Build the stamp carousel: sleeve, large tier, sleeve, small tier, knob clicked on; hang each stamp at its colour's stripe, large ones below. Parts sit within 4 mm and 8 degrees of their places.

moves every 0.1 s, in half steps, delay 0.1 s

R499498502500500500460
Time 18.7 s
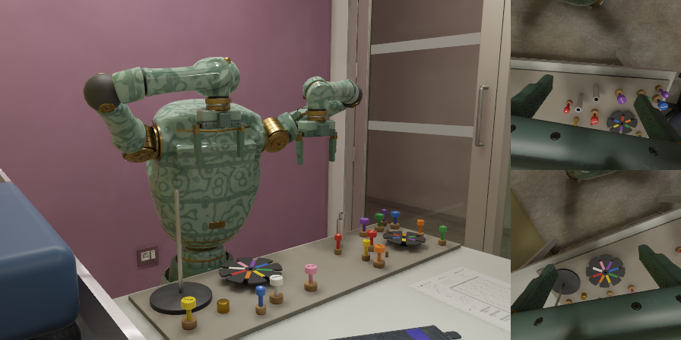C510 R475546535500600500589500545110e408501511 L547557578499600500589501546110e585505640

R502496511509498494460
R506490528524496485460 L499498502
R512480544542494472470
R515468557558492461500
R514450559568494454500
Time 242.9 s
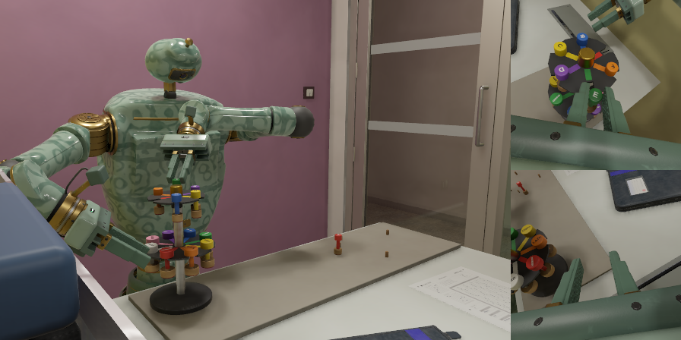C510 R455569418577559524528501404036e372546465 L454550480486559421401498516019e530523549

L503504479500500500500
L503504481
L502504489
hold
L499500501
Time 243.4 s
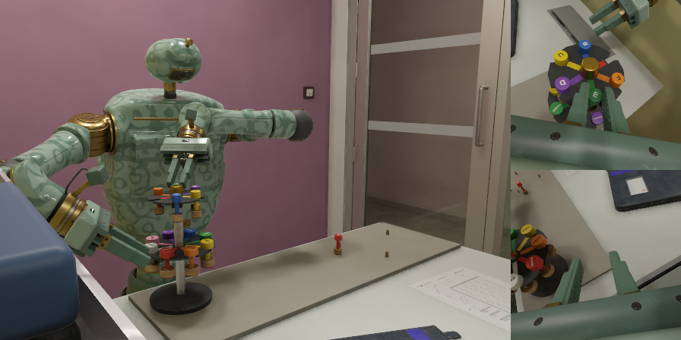C510 R455569418577559524528502404036e372546465 L455552475486560421401498516019e529525548

L499500501500500500509
hold
hold
hold
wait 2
L503484521
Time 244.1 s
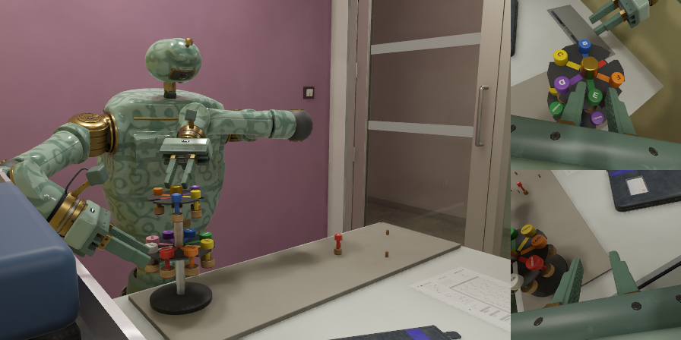C510 R455569419577559524528501404036e372546465 L455552475486560421401498516028e529525548

L509474541500500500505
L534484555503498500500
L560502562506496500500
L578522556506494500500e564516560
L587536550506492500500e563530567
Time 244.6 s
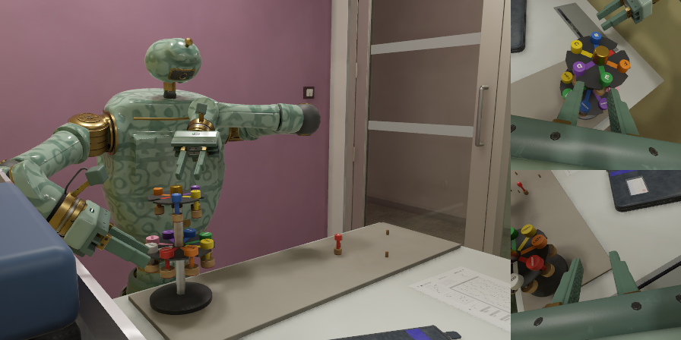C510 R455569419577559524528502404036e372546465 L462549486487561422401498515033e537521555

L589542550508492499500e561530576
L589540550508494499500
L589540550508494499500
L589542547508492499500
L588542549508492499500
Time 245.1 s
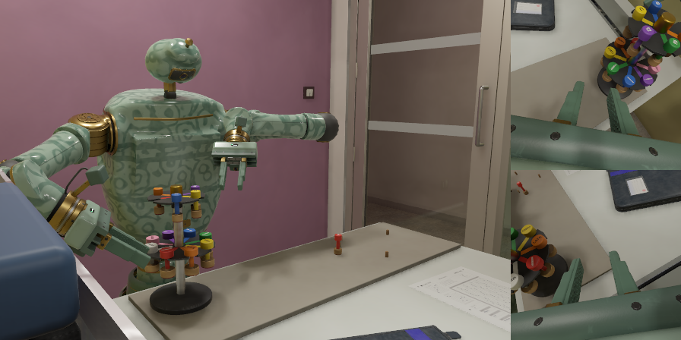C510 R455569419577559524528501404036e372546465 L486559499492565425400497509033e553529577

L588540549508494499500
L588540549508494499500
L588540549508492499500
L588540549507492498500
L588540549507492498500
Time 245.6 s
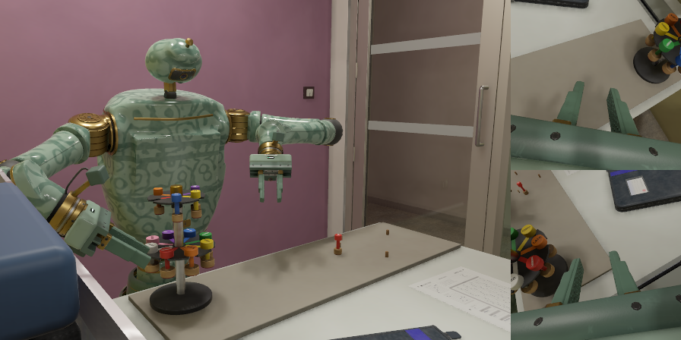C510 R455569419577559524528502404036e372546465 L511571512497571429400497502033e561535605

L588540549508494499500
L588538549508494499500
L588538549506492500500
L588540549506492500500
L586538547508494499500
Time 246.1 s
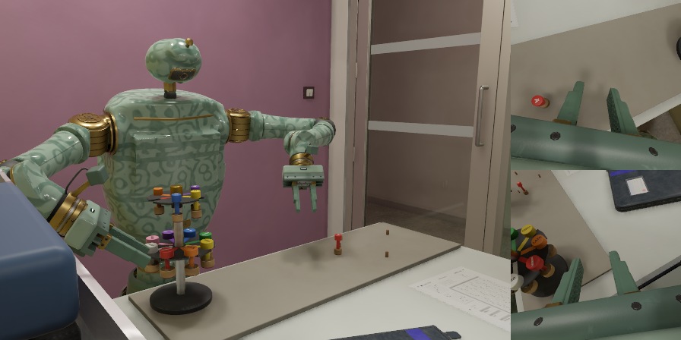C510 R455569419577559524528502404036e372546465 L535581525502575434400498495033e559536629

L581534545508494499500
L564528536506494500500
L544520526
L521510513501498499500
hold
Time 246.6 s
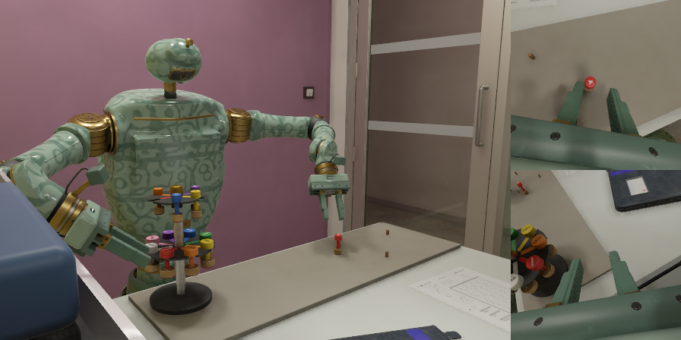C510 R455569419577559524528501404036e372546465 L554590535505578438401498490033e556534641

hold
hold
L500498500
L500506494
L500520484
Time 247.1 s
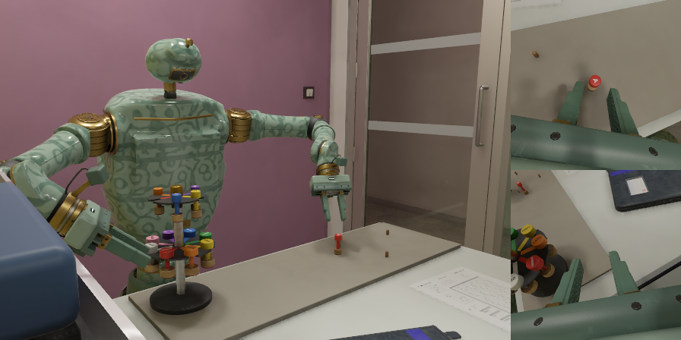C510 R455569419577559524528501404036e372546465 L555591535506578438401499489033e556534641

L501530477
L503534473
L503532476
L502524480500500500500
L501514487
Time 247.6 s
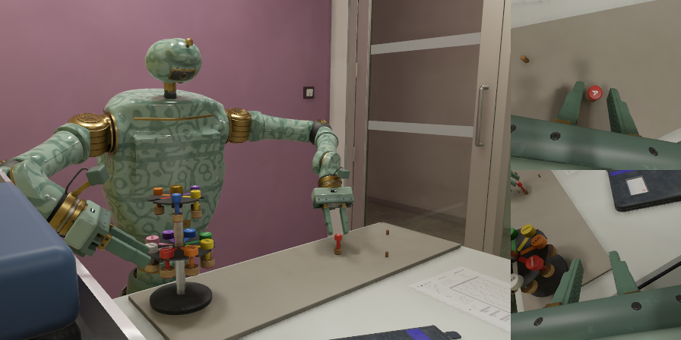C510 R455569419577559524528501404036e372546465 L556599529505578438401499490033e558538634

hold
hold
L499498501500500500483
hold
hold
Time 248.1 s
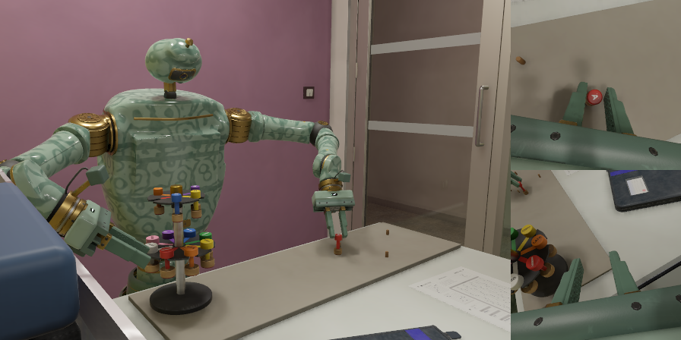C510 R455569419577559524528501404036e372546465 L556600527505579438401498490019e558539632

hold
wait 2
L494476495
L485452484500504500500
L465434467500508500500
L450426451500512500500e513480450
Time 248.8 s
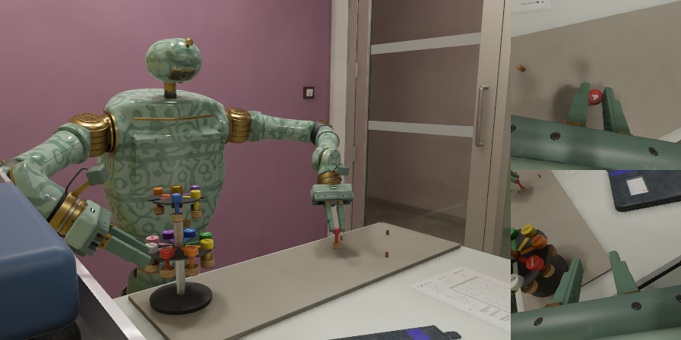C510 R455569419577559524528501404036e372546465 L554593525504579438400498491019e558538631

L444422442500514500500
L444422442500514500500
L443422441500514500500
L443422441500512500500
L443420441500512500500
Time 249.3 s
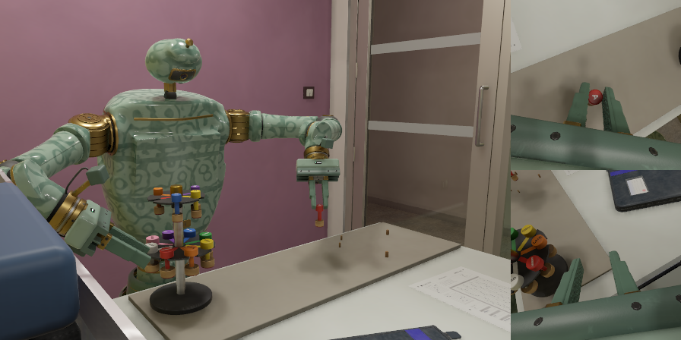C510 R455569419577559524528501404036e372546465 L538573509496579439400499504019e561533615

L443422441500514500500
L444422442499514501500
L444422442499514501500
L443420444499514499500e477450426
L441420443499514499500
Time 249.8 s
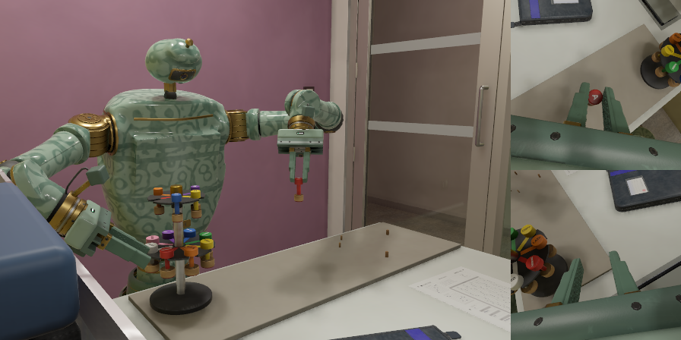C510 R455569419577559524528501404036e372547465 L523551493488579440401498517019e559523594

L440424444499512501500
L437428444499512501500
L427438443499514499500
L416450444499514499500
L408466447497514500500e445470432
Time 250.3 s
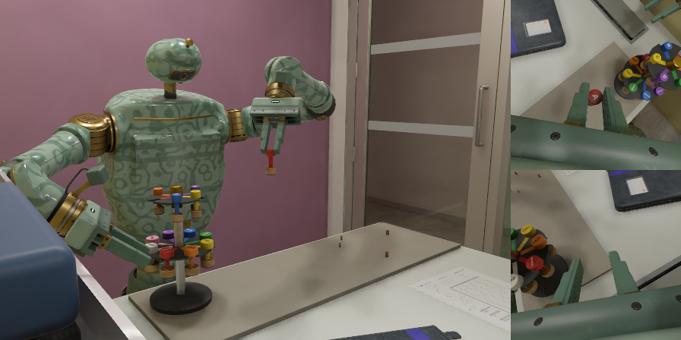C510 R455569419577559524528501404036e372546465 L504533478481579442405498530019e549511573

L402480453499514501500
L398490458499514501500
L394496460497514500500
L394500460499514499500
L397500459500512500500
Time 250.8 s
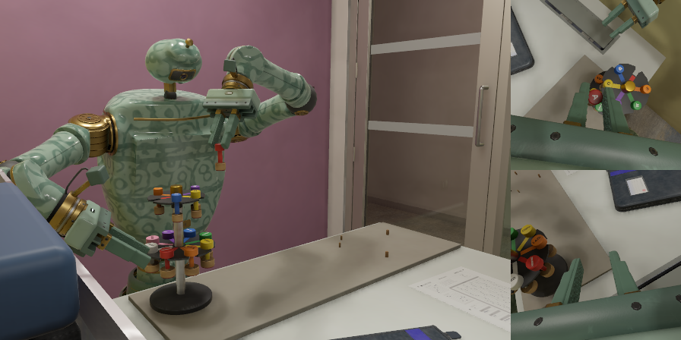C510 R455569419577559524528501404036e372547465 L477529465473579445409498542019e532506555

L397500459499512501500e421496451
L396502461497514500500
L400516462497516500500
L407538466497516500500
L432566474497516500500
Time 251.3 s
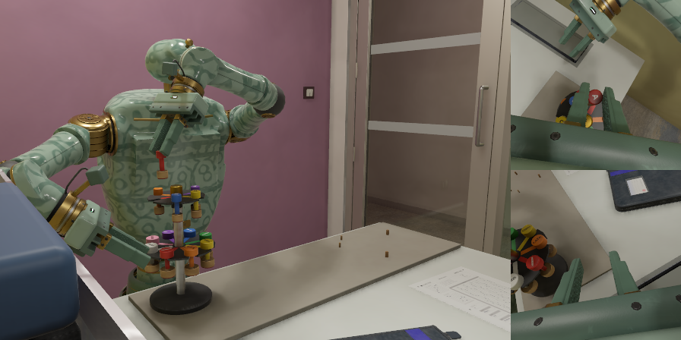C510 R455569419577559524528501404036e372547465 L449532454465579449416498554019e509507541

L458584484499514501500e478548483
L483578493499510501500e498544490
L494556500500508500500
L500530503
hold
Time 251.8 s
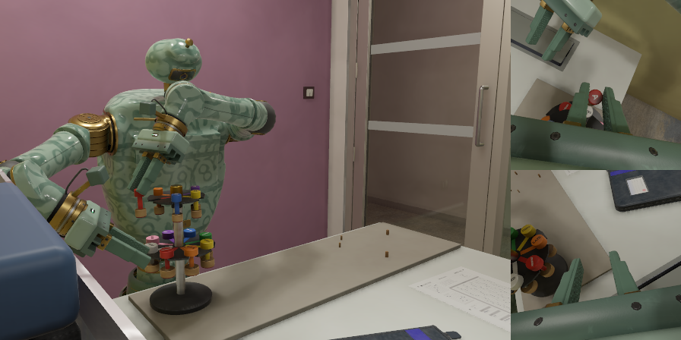C510 R455569419577559524528502404036e372547465 L440550451460578453422498563019e503519536

hold
hold
L512500511
L522500520
L524502521
L521504519
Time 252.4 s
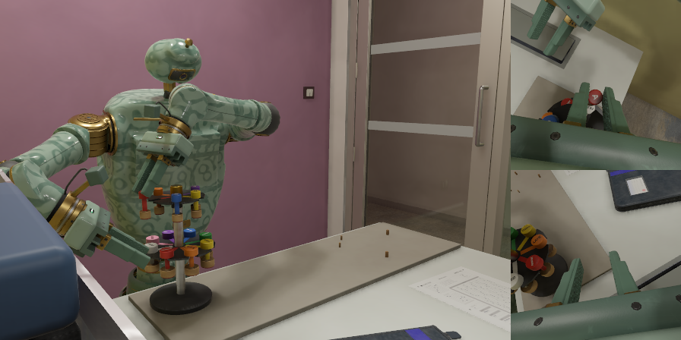C510 R455569418577559524528502404036e372546465 L443550453460578453422498563019e507519537

L517506517
L515504516
L510502509
L504502504
hold
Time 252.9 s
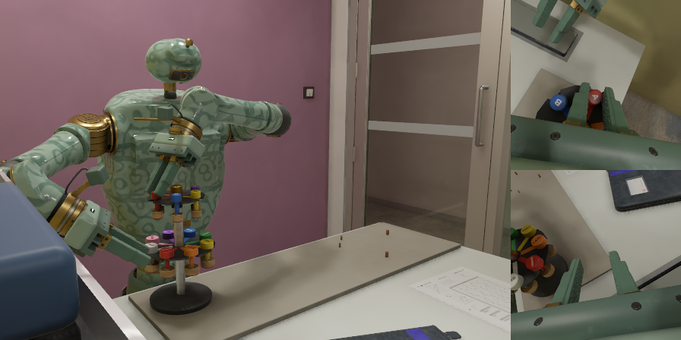C510 R455569419577559524528501404036e372546465 L447552457460578453422498563019e513520540

L499500501500500500510
hold
hold
hold
hold
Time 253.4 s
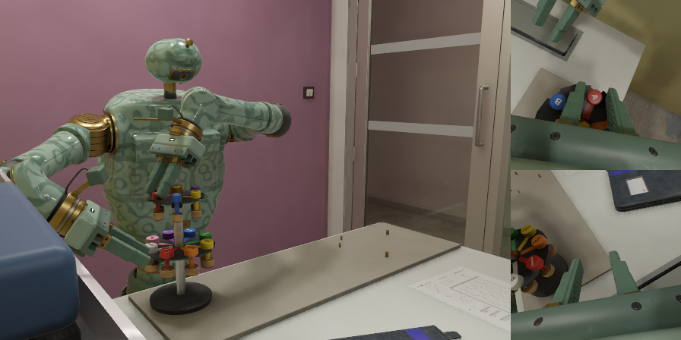C510 R455569418577559524528502404036e372546465 L447552457460579453422498563029e513521540

hold
L508480512
L521460521500498500500
L542450522500490500500
L563452513500482500500e539458529
L585468501500476500500e541470529
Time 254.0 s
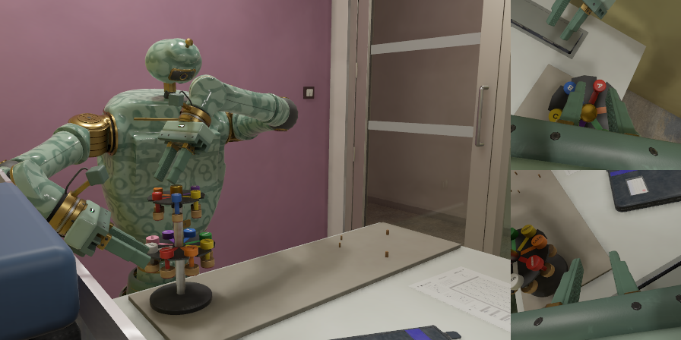C510 R455569419577559524528501404036e372546465 L454544461462578451419498559029e518517542

L602486494500470500500e543486527
L610496491501468499500e540492527
L611494489500468500500e536492526
L608496489500468500500e533498526
L608498489500468500500e528496525
